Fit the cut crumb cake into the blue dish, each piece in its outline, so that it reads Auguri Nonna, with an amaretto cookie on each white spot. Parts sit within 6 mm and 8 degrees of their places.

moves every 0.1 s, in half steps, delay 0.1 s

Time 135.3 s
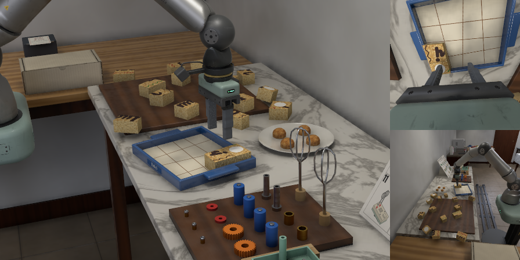C523 R510647587500600500457500590062e438541612

R509498606500522500500
R510498605500524500500
R508498604500524500497
R508498604500524500500
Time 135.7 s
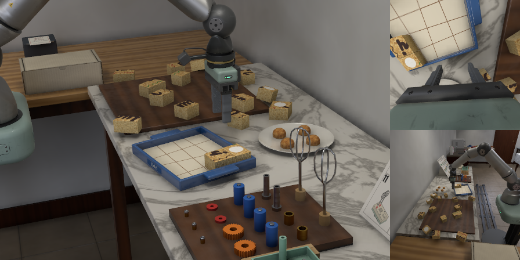C523 R512646607500600500471500596062e437540625

R509496606500524500500
R509498606500522500500
R510498605500522500500
R510498605500524500500
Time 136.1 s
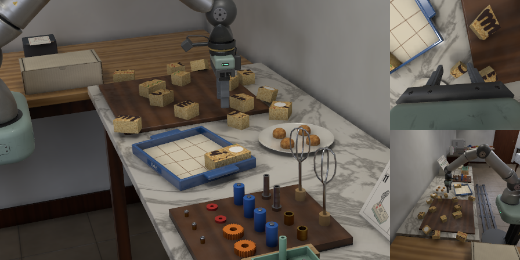C523 R514646634500600499491500600059e436542637

R508498604500524500500
R508498604500522500500e496524556
R510498605500522500500e496528556
R509498606501524498500e497530552
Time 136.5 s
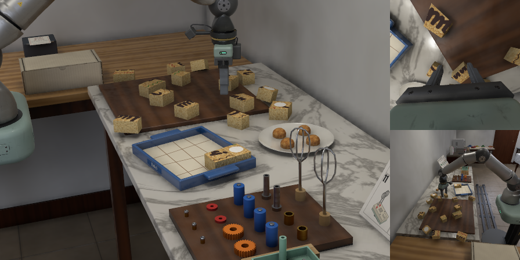C523 R516645657499600499509501600059e435546649

R508498604503524499500e499534548
R508498604500522500500e502540547
R510498605500522500500
R510500605501522498500
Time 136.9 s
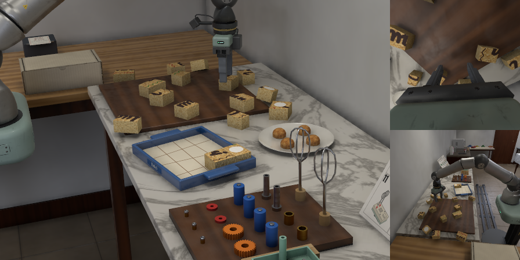C523 R517644681500600499527501596059e435554660

R510504600501522498500
R508510581500514500500
R504514557
R501508529
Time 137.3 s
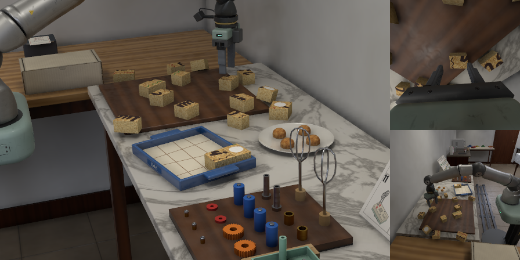C523 R519646700500600499539501592059e437566668

R500502509
hold
hold
hold
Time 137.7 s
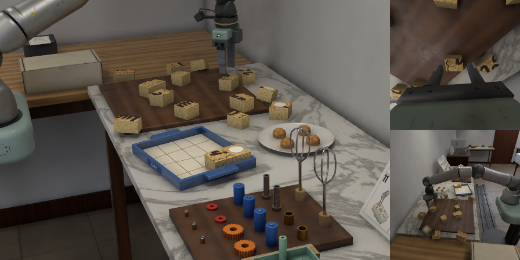C523 R519646703500600500539500592059e437569669

hold
R501500498
R503500499
R503500499
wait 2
R497520496
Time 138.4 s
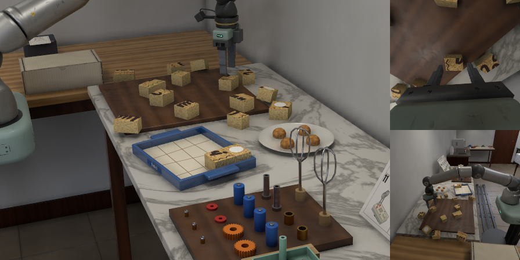C523 R519646702500600500539500592059e438569669

R495538496
R496538498
R498526499
R498516499
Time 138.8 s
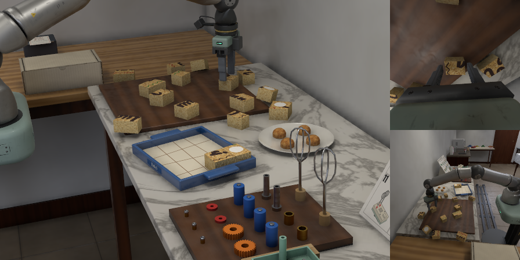C523 R519652702500600500539500592059e438570670

hold
hold
R500498500501500498490
hold
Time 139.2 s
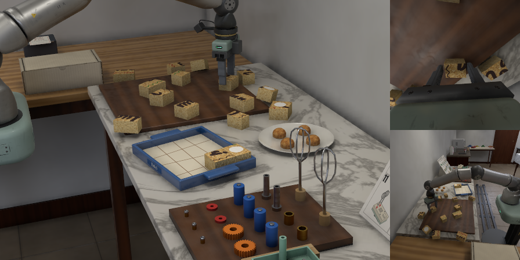C523 R519655702500600500539500592059e438571670

R500500500
hold
hold
hold
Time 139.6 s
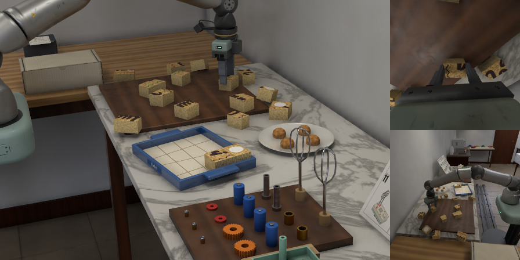C523 R519654702501600500539500592050e438570670

R499476497
R499452488500498500500
R493444459500492500500
R490452429499486502500
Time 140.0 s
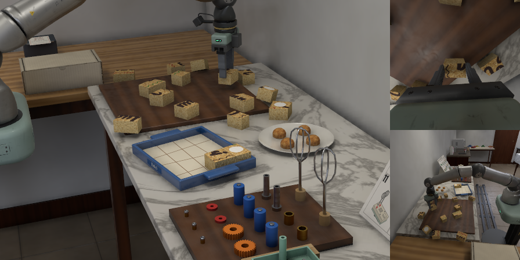C523 R518648700501600500538500593050e437567669

R486466409502482501500
R483484401500480500500
R482494398500478500500e487450463
R484498399499478502500
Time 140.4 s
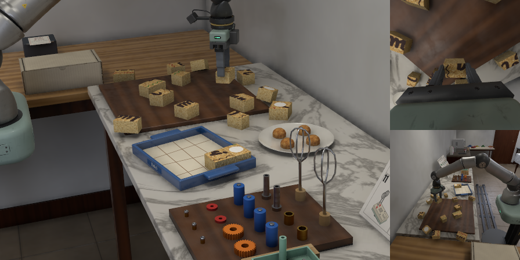C523 R515642679500600501524499597050e433553661

R484500399499480502500
R484500399500480500500
R482500398500480500500
R482500398500480500500
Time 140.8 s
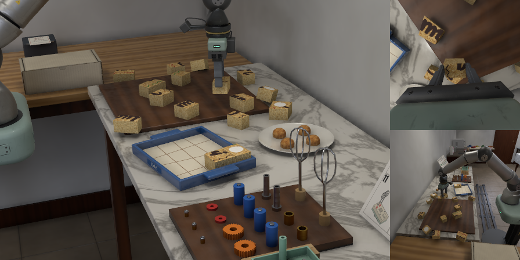C523 R512642657500600501508499600050e431544651

R484500399500480500500
R484498399500478500500
R484498399500478500500
R482500398500480500500
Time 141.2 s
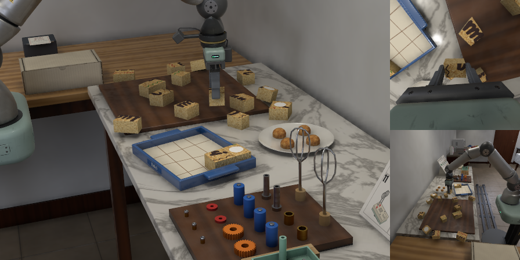C523 R508642634500600501492499600050e430537639

R484500399497480501500
R484500399497480501500
R484500399500480500500
R482500398500480500500
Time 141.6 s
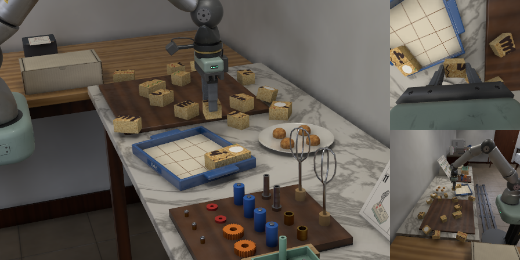C523 R505642614500600500478500598050e430534628

R484500399500480500500e502496454
R484500399500480500500e502498454
R482500398500480500500e502500450
R482500398500480500500
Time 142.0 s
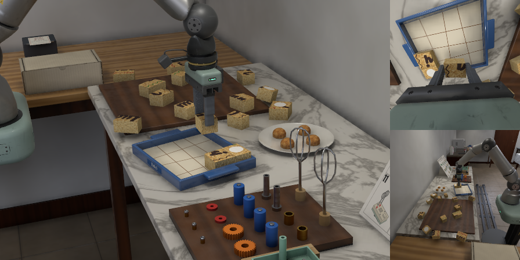C523 R501642589500600501461500592050e430533617

R483502401500480500500
R486506405500482500500
R489512421500488500500
R490514446
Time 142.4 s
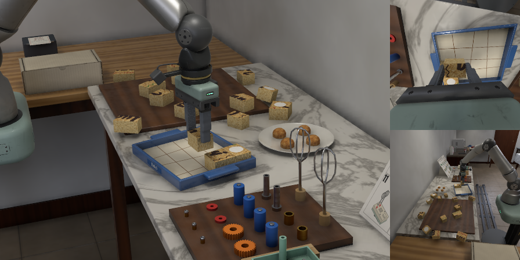C523 R497643567500600501449499586050e431535605

R495508473
hold
hold
hold
R500500500
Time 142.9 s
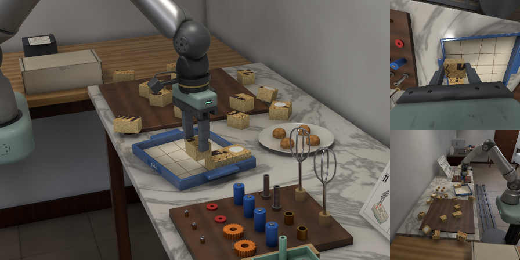C523 R496645562500600501448499585050e432536601

hold
R502504501
R504510502
R504518502
R500522500
R500522500
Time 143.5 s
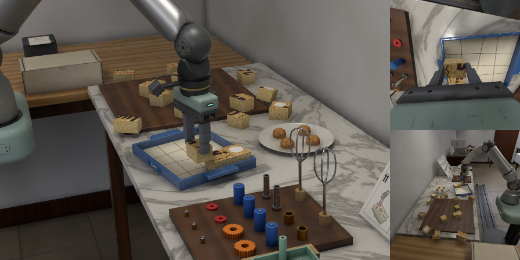C523 R497647562500600501448499585050e433537601

R500520500
R502518501
R502518501
R504518500
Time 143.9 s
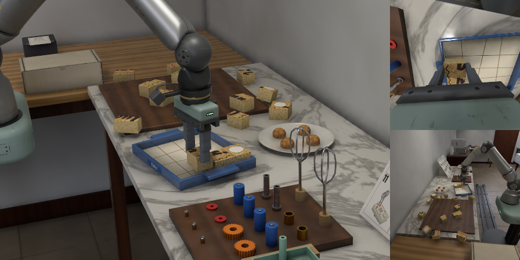C523 R497651562500600501448499585050e435539600

R503518499
R503516499
R503510499
R502506501
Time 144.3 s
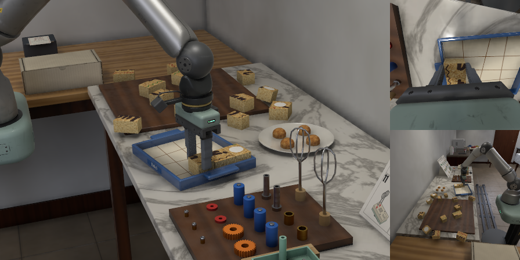C523 R497655562500600501448499585050e437542599

hold
hold
hold
R500500500500498500509
hold
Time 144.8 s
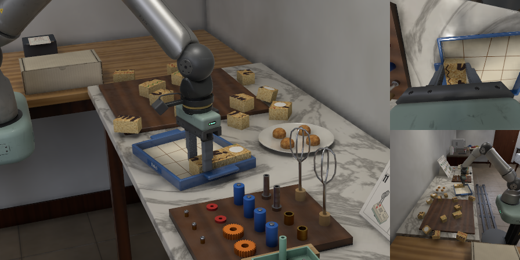C523 R498656562500600501448499585050e437542599

hold
hold
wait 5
R497500501
hold
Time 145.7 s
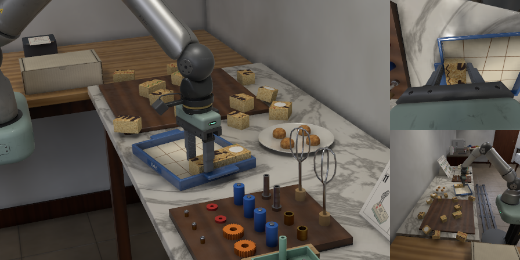C523 R498656562500600501447499585059e437542599

R500500500
hold
R500496500
R501476503
R506458512498502499500
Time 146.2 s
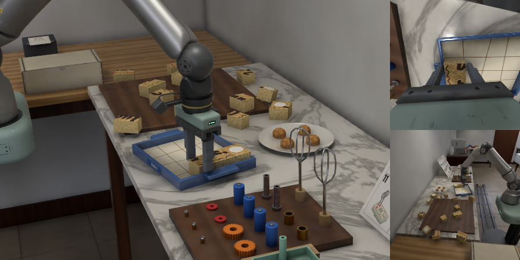C523 R497655563500600501447499585059e437542599

R519458540495508496500
R532470571495514493500
R540480588493518492500
R541488591494520490500
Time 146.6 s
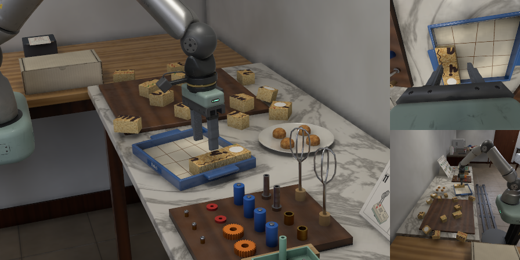C523 R503647574504600497454504589059e434537606

R542494593492522489500
R541496591493522488500e503506577
R543496591493522488500e502510574
R541496591494522488500e501512572
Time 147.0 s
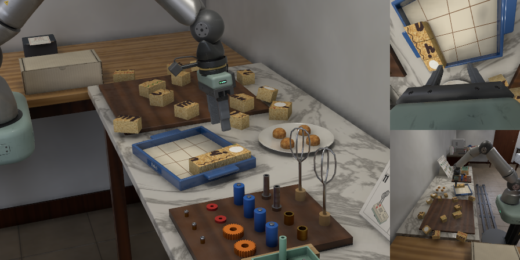C523 R512646594511599491470512595059e434537622

R541496591495522487500
R543496591494520486500
R543496591494520486500
R542496593495522487500
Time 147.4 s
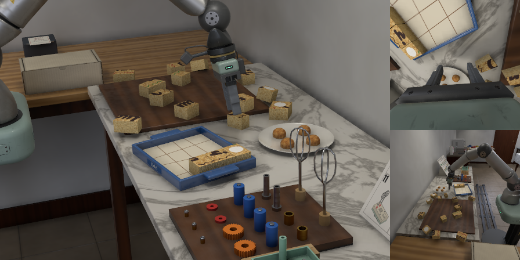C523 R521645614519597484487519597059e434540638

R541494591495522487500
R541494591496520485500
R543496591497520483500
R543496591497520483500
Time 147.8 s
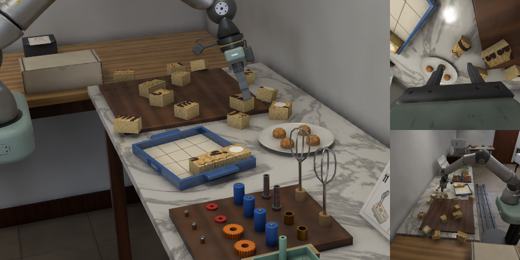C523 R529644632525594478503522597059e434548653

R541496591498520486500
R540496592499520484500
R543496591497520483500
R543496591497518483500
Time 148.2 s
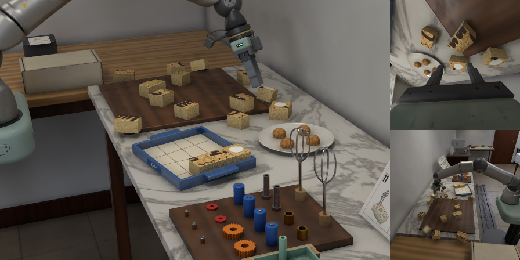C523 R539643655533590471524522595059e434559666

R541498591500518482500
R538500587501516485500
R532506571500510491500
R523512549500504496500
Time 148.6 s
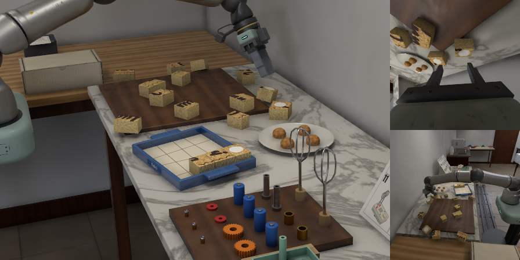C523 R548642675538586465538519590059e438575673

R510508525
R504502506
hold
hold
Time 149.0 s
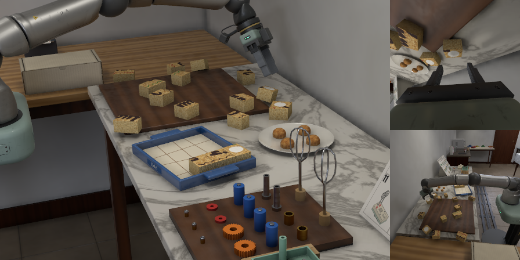C523 R550644679539585465539519590059e442584672

R497520496
R495540491
R496550489
R496548489
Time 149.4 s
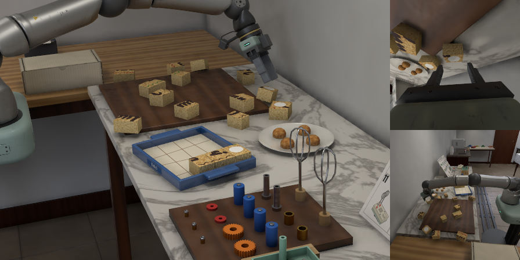C523 R549649678539585465539519590059e441584673

R496542494
R497530496
R497516496
hold
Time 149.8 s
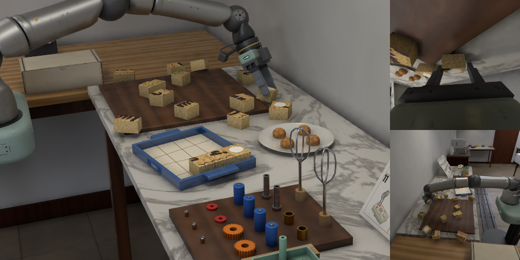C523 R549657677539585465539519590059e441587674

hold
R500498500500500500488
hold
hold
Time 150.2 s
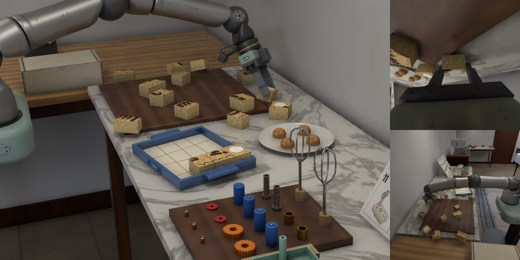C523 R549657677539585465539519590048e441587674

hold
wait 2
R500478500
R496454503501500498500
R479436512503502490500
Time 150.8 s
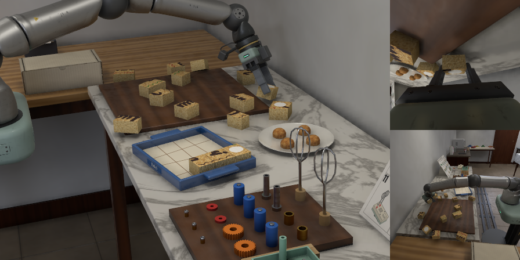C523 R549656677539585465539519590049e441586674

R460436523503502484500e428428548
R438454532506502478500e405432563
R424484534508502475500
R420508537506502474500
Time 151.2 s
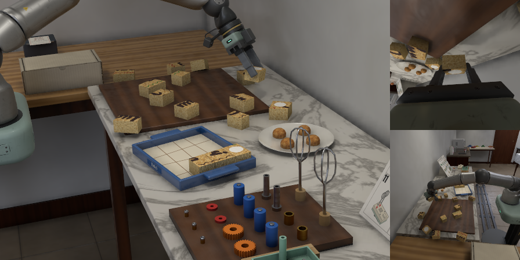C523 R538643682550580468542509590049e427572683

R426526533507502477500
R449538522504502487500
R472538511500502496500
R490526502
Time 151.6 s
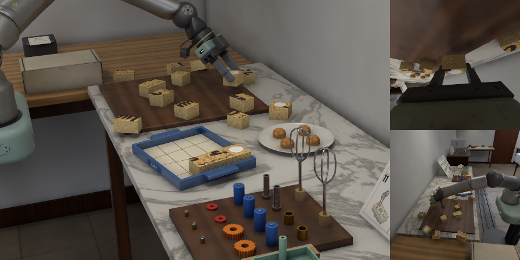C523 R524649688561574471544500590049e408568694

R497510501
hold
hold
R500504500
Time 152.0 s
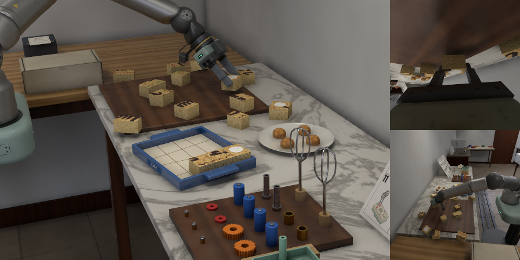C523 R524652689561574470544500590049e407571696

R500510500502500501500
R500514500
R498514499
R498512499
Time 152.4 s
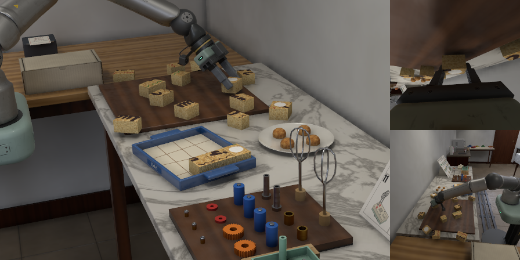C523 R524654689560574471544500590049e407571696

R500506500
R500502500
R499502502
hold
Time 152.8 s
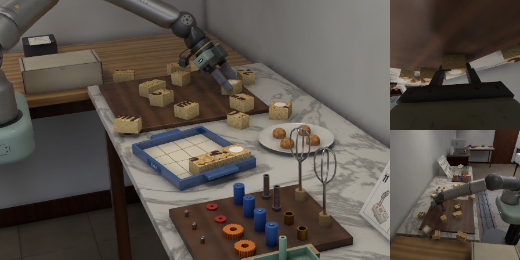C523 R524655689560574471544500590049e408572696

R500500500500500500511
hold
hold
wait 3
R500482500
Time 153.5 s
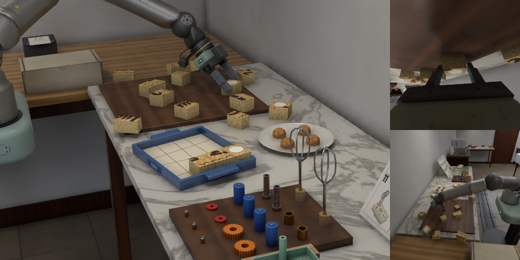C523 R524655689560574471544500590060e408572696

R500466500502500505500
R495472502511500523500
R492488503519500543500
R491490505526500552500
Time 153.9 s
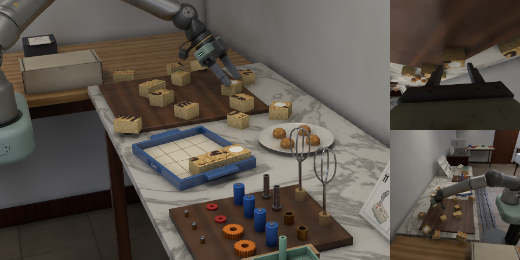C523 R523651689554580473544500590060e410566692

R490490506527500555500
R490488506527500555500
R492488507526500552500
R502488501519500538500
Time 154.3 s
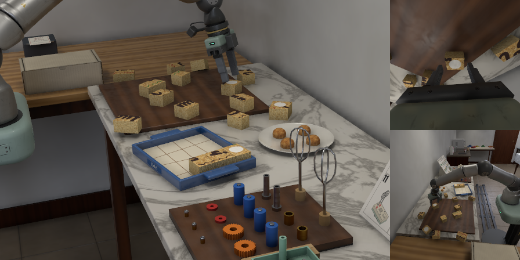C523 R521649690523596488544501590060e428560674

R513494495510500520497
R511498496505500509500
R504500497
hold
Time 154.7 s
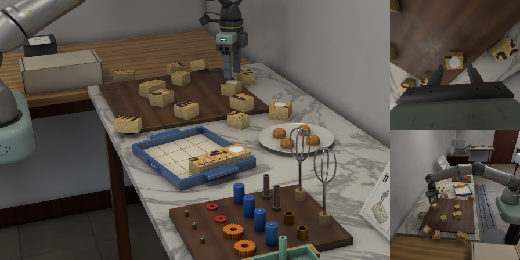C523 R522646690500600499544501590057e438566666

hold
hold
R501520498501502498500
R501540498501504498500
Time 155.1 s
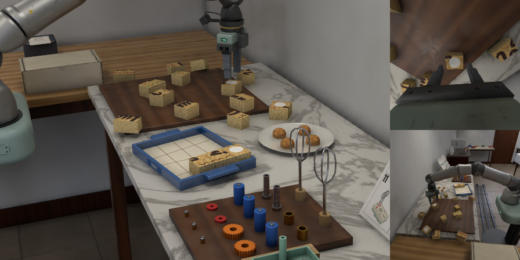C523 R523647689500600500544500590057e438566666

R501540498500504500500
R501528498
R501514498
R500504500
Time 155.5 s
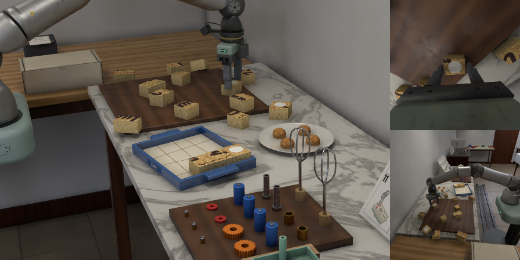C523 R523654689500600500546500589057e439569667

R500500500
R500500500500500500490
hold
hold
hold
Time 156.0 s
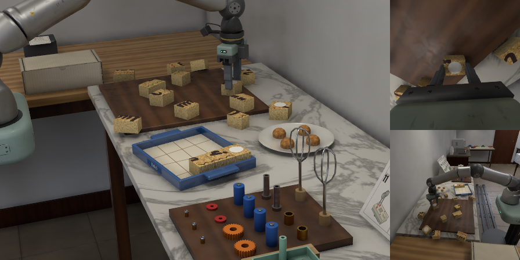C523 R523654689500600500546500589048e439569667

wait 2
R499474497
R497450488500504500500
R489444455500520500500
R479454423500536500500e471438486
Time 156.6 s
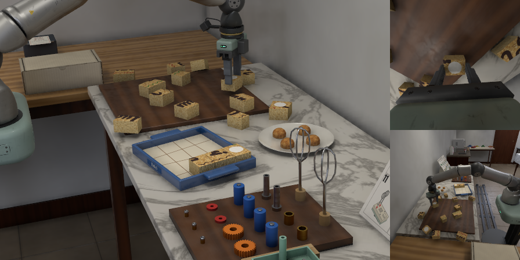C523 R522649688500600500547500588048e438566666

R474468406500546500500e472440484
R472486400500550500500e476448480
R472496396500550500500e484458479
R472498396500550500500
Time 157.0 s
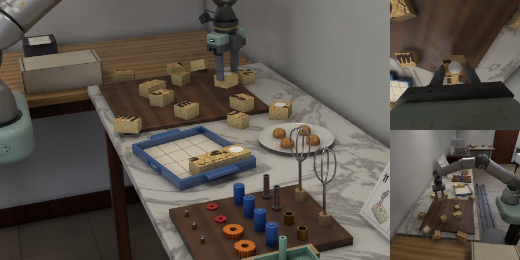C523 R518642671500600500569500572048e432553662

R472500396499550502500
R472500396499550502500
R472500396500548500500
R473500398500548500500
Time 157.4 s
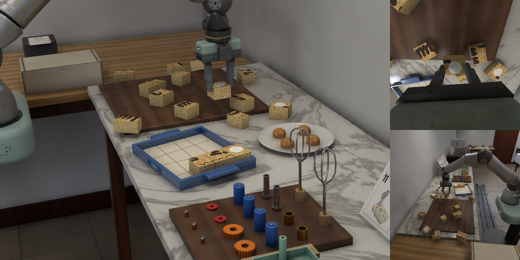C523 R511642645500600500593500536048e430545657

R474498397499550502500
R472500396497550501500
R472500398498550499500
R472498398500548500500e509496476
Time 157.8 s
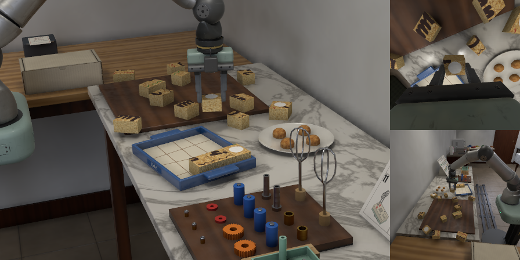C523 R506642625500600500600500503048e430542650

R472498396500548500500
R474500397500550500500
R472500396500550500500
R472500398499548502500
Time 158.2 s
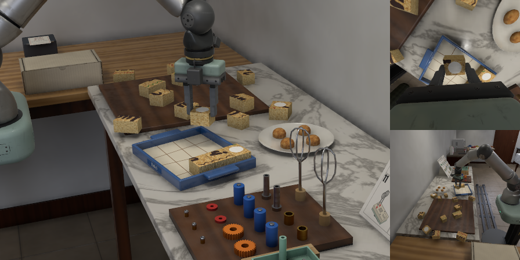C523 R499642599500600500592500461048e433541644

R472500398497548501500
R474500397498550499500
R472502396500548500500
R472506400500544500500
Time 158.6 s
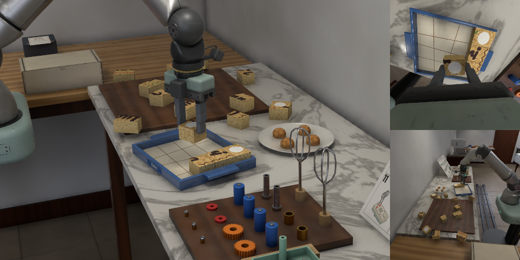C523 R493642576500600500571500429048e437543635

R478512421498528499500e524522463
R487514445498510499500
R493510472500502500500
hold
